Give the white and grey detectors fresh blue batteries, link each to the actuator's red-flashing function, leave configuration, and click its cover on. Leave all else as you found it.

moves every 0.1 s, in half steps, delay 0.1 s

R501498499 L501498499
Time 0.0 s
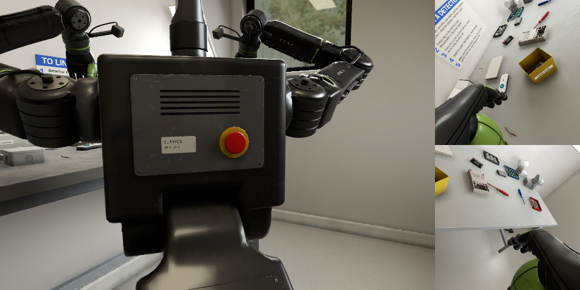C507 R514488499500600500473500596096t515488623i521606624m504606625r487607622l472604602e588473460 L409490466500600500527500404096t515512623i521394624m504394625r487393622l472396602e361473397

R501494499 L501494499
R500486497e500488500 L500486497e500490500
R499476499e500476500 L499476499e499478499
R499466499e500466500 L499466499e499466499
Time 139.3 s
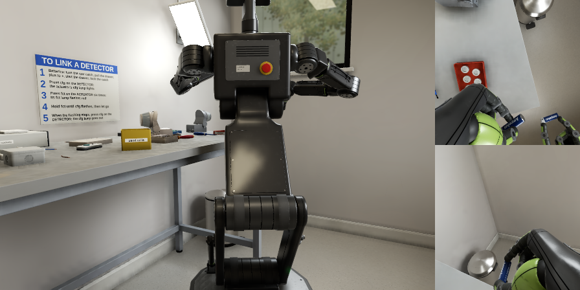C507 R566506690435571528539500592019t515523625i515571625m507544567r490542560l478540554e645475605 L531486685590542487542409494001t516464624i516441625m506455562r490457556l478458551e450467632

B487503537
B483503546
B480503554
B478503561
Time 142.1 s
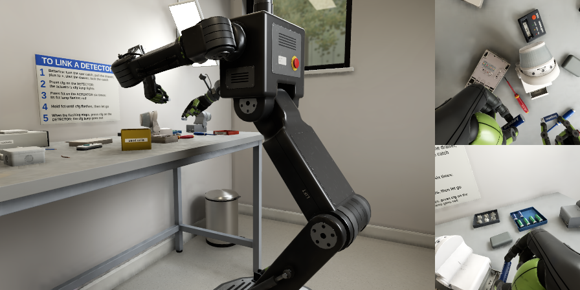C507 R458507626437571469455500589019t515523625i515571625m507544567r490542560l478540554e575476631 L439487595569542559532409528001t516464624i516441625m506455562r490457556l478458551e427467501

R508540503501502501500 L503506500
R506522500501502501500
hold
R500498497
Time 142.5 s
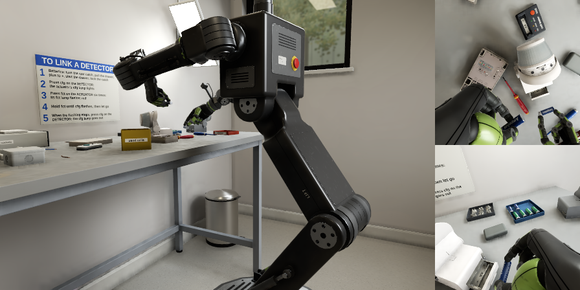C507 R459516627436571470457499590019t515523625i515571625m507544567r490542560l478540554e577480629 L440489596569542559532409527001t516464624i516441625m506455562r490457556l478458551e427469502

hold
hold
hold
R476504487499502499500t500505499i501495499 Lt500487496i502517494
R452510476499504499500m500500499r500500499l500501499
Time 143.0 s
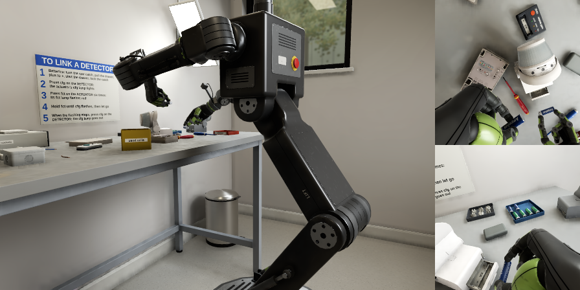C507 R459517627436571470457500590019t515523625i515571625m507544567r490542560l478540554e575481629 L440489596569542559532409527001t516464624i516441625m506455562r490457556l478458551e427469502

R440514472500504500500m500500498e432526490
R438514473500504500500r500501498
R455514479l501500499 Lt501485495i502515494
R479516487m500501499
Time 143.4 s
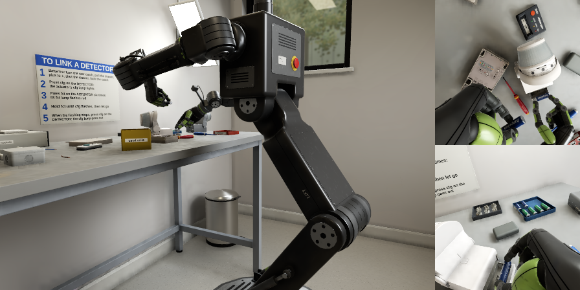C507 R447520623436571471459501591019t515523624i516571625m507544566r490542559l478541553e564486627 L440489596569542559532409527002t515465624i516442625m506455562r490457556l478458551e428469502

R494516494
R500514497
R501512499
R503516497t500506499i500494499
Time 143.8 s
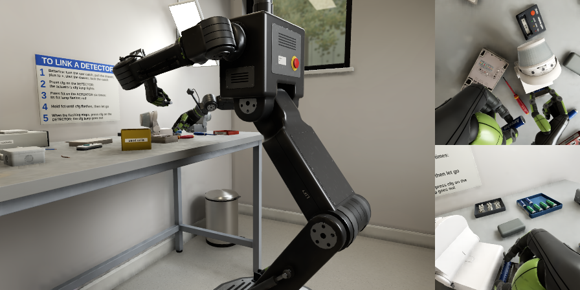C507 R444524621436571471460501592020t516524624i516571625m507545565r490542558l479541553e561489625 L441489596569542559532409527001t515465624i516442625m506455562r490457556l478458551e427469502

R503516497t500505499i500495499m500500499r499500499l500500499
R503514497
Rt500507498i501493498
R501512499t499508498i500491498l500501499
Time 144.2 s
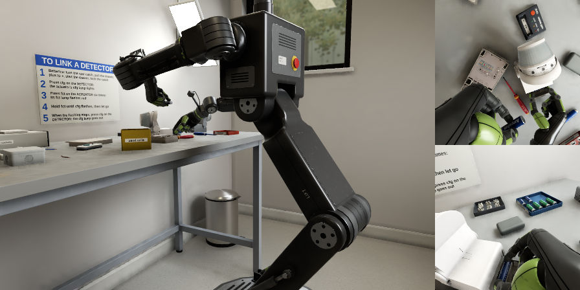C507 R444526621435570471460500591020t516524624i516571625m507545564r490542557l479541552e561490625 L441489596569542559532409527001t515465624i516442625m506455562r490457556l478458551e427469502

Rt499510498i500489498m500500499r500501499
Rt499512497i500488497
Rt500514497i501487497
Ri501486497
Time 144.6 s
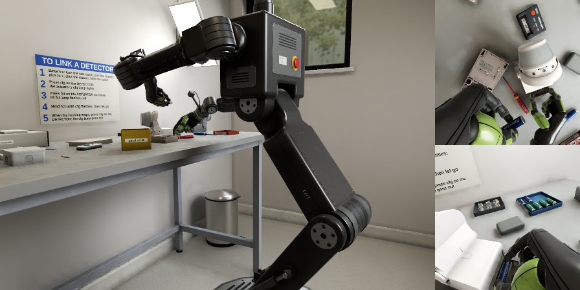C507 R444526622435570471459500591020t517523624i516571625m507545563r490543556l478542551e561490625 L441489596569542559532409527001t515465624i516442625m506455562r490457556l478458551e428469502

R502510496
R502506496t499510498i500491498m500499502r500499502l500499501
R502504496t498502499i499499499m500500506r501496504l501499503
Rt498496500i499504500m500499510r500498508l501497506
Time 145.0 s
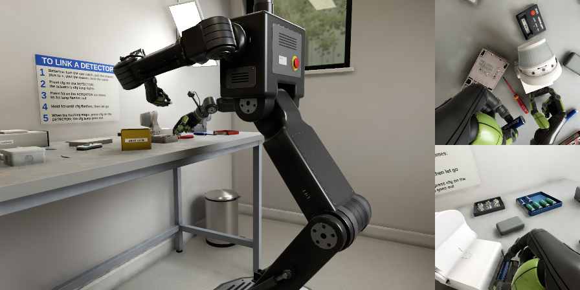C507 R444526621435570471460500591019t517523624i516571625m507544564r490542557l478541552e561490625 L440489596569542559532409527001t515465624i516442625m506455562r490457556l478458551e428469502

R502502496t498495500i498505500m500499509r500499507l501498507
R500492494t498494501i498505501 Lt502484494
R500482494t498492501i498506501r500500502l500500502
R500484494r500500501l500500501
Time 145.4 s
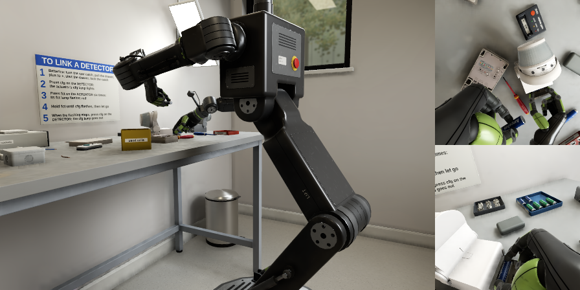C507 R444525621436571471460501591022t515522624i515574625m507543574r490540565l479539559e561489625 L440489596569542559532409527001t515465624i516442625m506455562r490457556l478458551e427469502

Rt500497500i500501500r500500501
Rt500501500i500499500
Rt501507500i501493500
hold
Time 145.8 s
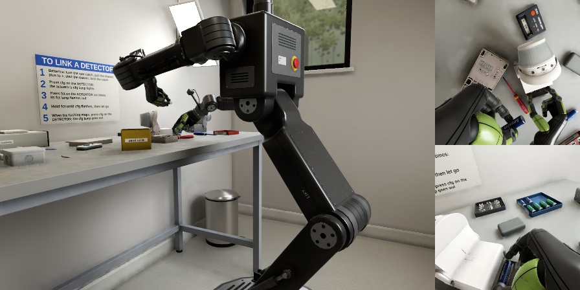C507 R444524621436571471460501592026t515518625i515575626m507543574r490540566l479539559e561489625 L440489596569542559532409527001t515465624i516442625m506455562r490457556l478458551e427469502

Rt500506500i500493500
Rt500505500i500494500
Rt500502499i500496499
Rt500508498i501491498m500500499r500500499l500500499
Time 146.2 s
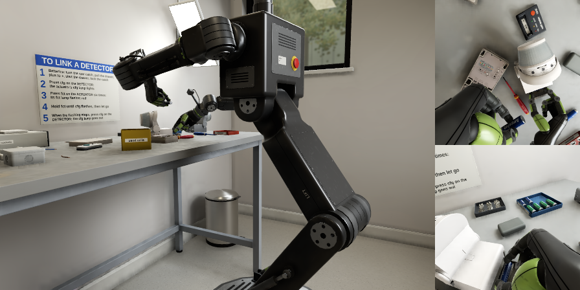C507 R444524621436571471460501591015t515525625i515567626m507543574r490540566l479539559e561489625 L440489596569542559532409527001t515465624i516442625m506455562r490457556l478458551e427469502

Rt500502500i500499500m499500500r500499500l501500500
R501502499r500500501
R501508499r500500501l500500501
R500512497
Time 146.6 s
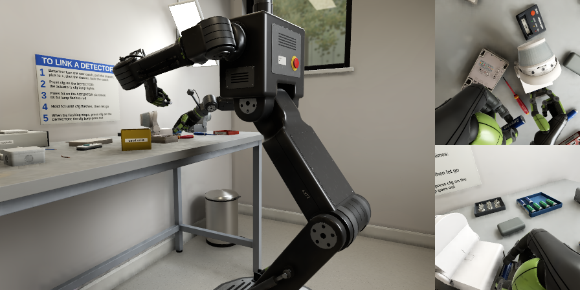C507 R444524621436571471460501592012t515527624i515565625m506543574r490540566l479539559e561489625 L440489596569542559532409527001t515465624i516442625m506455562r490457556l478458551e427469502

R500510497
Rt499500500i499501500
R500508497
Ri499502500
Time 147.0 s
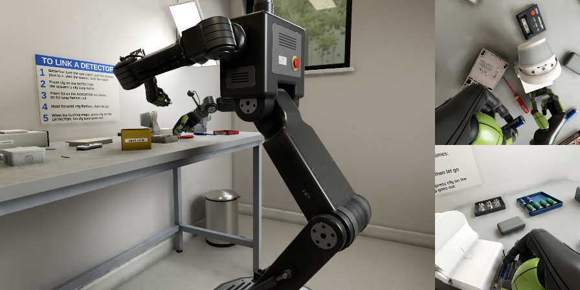C507 R444525621435570471459500591012t516527625i516565625m506543574r490540566l478539560e561490625 L441489596569542559532409527001t515465624i516442625m506455562r490457556l478458551e428469502

hold
Rt498500500
hold
hold
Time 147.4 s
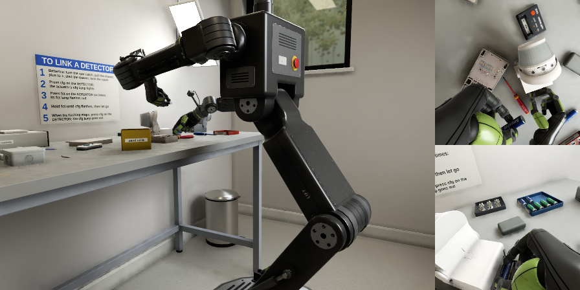C507 R444525621435570471459500591012t516527625i516566625m506543574r490540566l478539560e561490625 L440489596569542559532409527001t515465624i516442625m506455562r490457556l478458551e428469502

R506488500t497500500i498502500e501488507 L514504509
R513466502t497494500i498508500e505476514 L529510522
R523438500500494500500t499492500i499508500 L542514532500498500500
R534424495500486500500t501494500i500505500 L549516536
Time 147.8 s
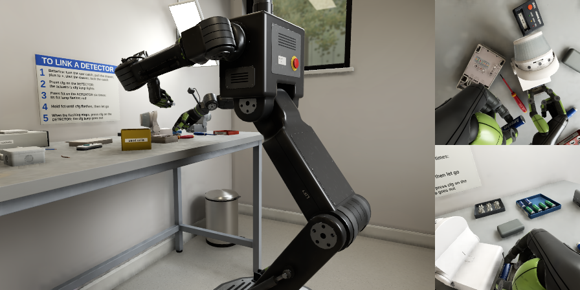C507 R445521621436571471459501591017t514525625i514570625m506543574r490540567l478539560e561488626 L444491600569542559532409527001t515465624i516442625m506455562r490457556l478458551e429469504

R543410490500480500500 L543514531501498501500
R546398484500476500500 L531510520t503485495i503515494
R546396481501474501500e543428522 L515504507
R541406480500474500500
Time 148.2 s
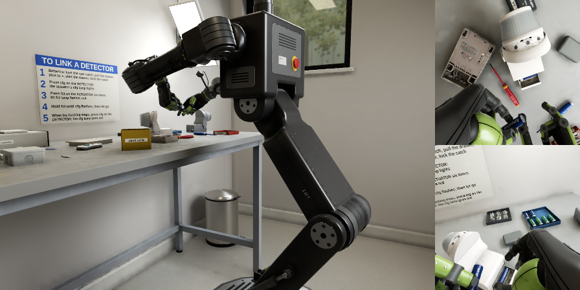C507 R455501619441571461446501584023t515521625i515573625m506543574r490540567l478539560e570476631 L453494606568542559532409527001t516465624i516442625m506455562r490457556l478458551e432471510

R531426484500478500500
R523448489500486500500
R511472495500492500500
R503490497
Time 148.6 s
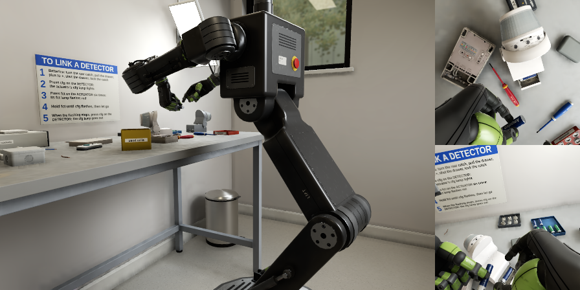C507 R462486616447571454435500576023t515520625i515573625m506543574r490540567l478539560e578465634 L452494606568542560532409527001t516465624i517442625m506455562r490457556l478458551e432472510

hold
hold
hold
R492502483t500499500i500501500
R482506470500498500500
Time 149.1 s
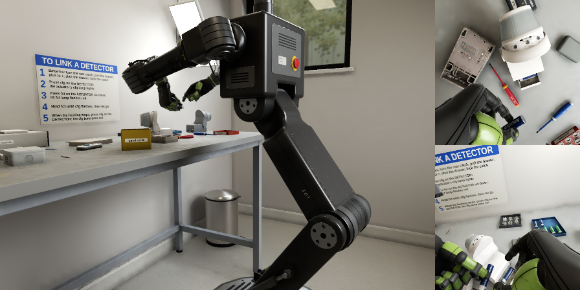C507 R462486616447571453434500575023t515520625i515573625m506543574r490540567l478539560e578465634 L452494606568542560532409527001t516465624i517442625m506455562r490457556l478458551e432472510

R477508464500496500500
R478508466500496500500
R484510474
R489512483
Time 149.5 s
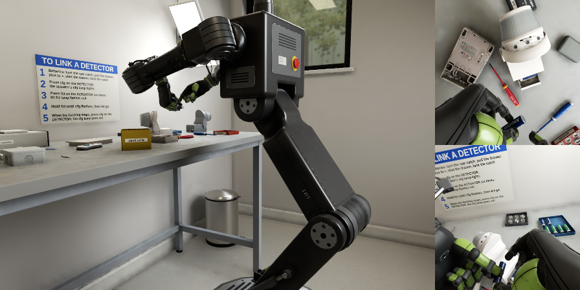C507 R457489609448571452433501574024t515520625i515574625m506543574r490540567l478539560e572467634 L452494606568542560532409527001t516465624i517442625m506455562r490457556l478458551e432472510

hold
R499500496
R500498497
hold
hold
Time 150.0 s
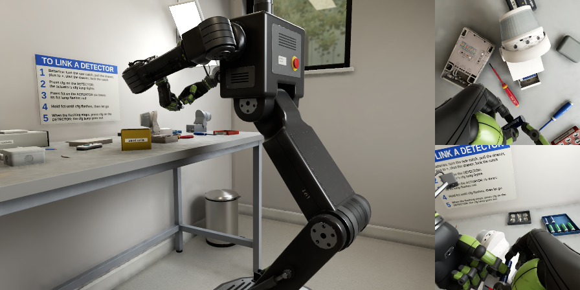C507 R456491607448571452432501574024t515520625i515574625m506543574r490540567l478539560e570469633 L453494606568542560532409527001t516465624i517442625m506455562r490457556l478458551e432472510

R500500497
R499504496
R497506497
R497506497
R502496496
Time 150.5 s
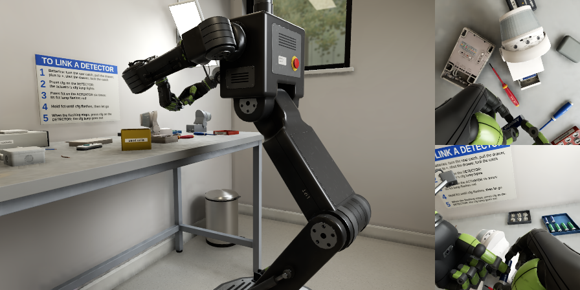C507 R455492607448571452432500574024t515520625i515574625m506543574r490540567l478539560e570470633 L452494606568542560532409527001t517465624i517442625m506455562r490457556l478458551e432472510

hold
hold
hold
hold
hold
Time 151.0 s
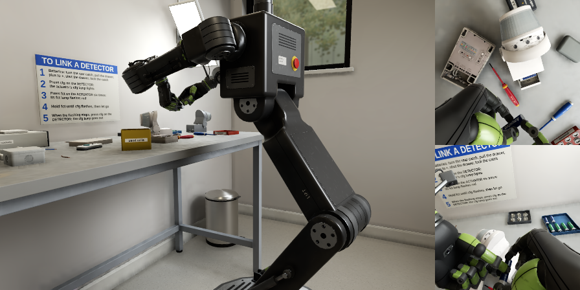C507 R455491607448571452432501574024t515520625i515574625m506543574r490540567l478539560e570470633 L452494606568542560532409527001t517464624i517442625m506455562r490457556l478458551e432472510

hold
R500498497
Rt500506500i500495500
R500500497
Ri500499500
Rt500502499i500496499r500500499l501500499
Rt501503499i501493499m501500497r500500497l501500497
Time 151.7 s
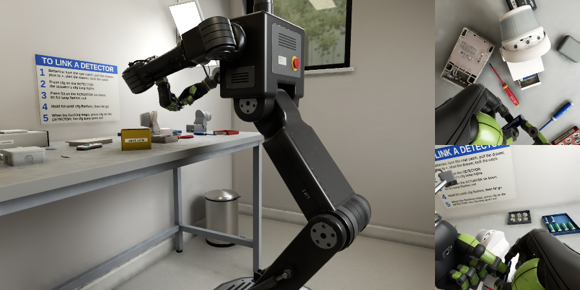C507 R455492607448571452432500574018t515525624i515573626m506543574r490540566l479539559e570470633 L453494606568542560532409527001t517464624i517442625m506455562r490457556l478458551e432472510

Rt500501499i500495499
R502500496m500500497r500500497l500500497
Rm500500497r500500497l500501498
Rt500503500i501494499
Rt500504500i501493499m500500497r500501498l500501498 Lt500486495
